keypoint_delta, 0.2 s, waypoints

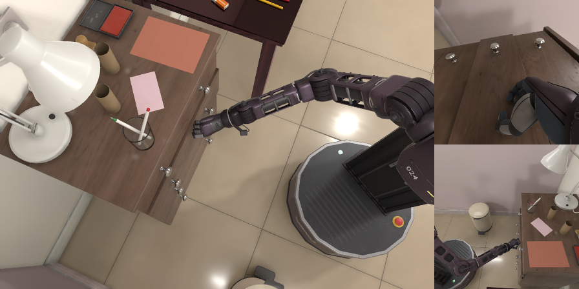R -76 1102 415, -65 71 27, -66 -35 -66, 12, tips 15 22 91, 15 57 92, 5 36 62, -8 34 55, -18 33 50. Camera 1657, 0 95 31, 100 0 0

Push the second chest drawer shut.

R496500501505503503498499497t500499500i500501500m500500500r500500500l500500500
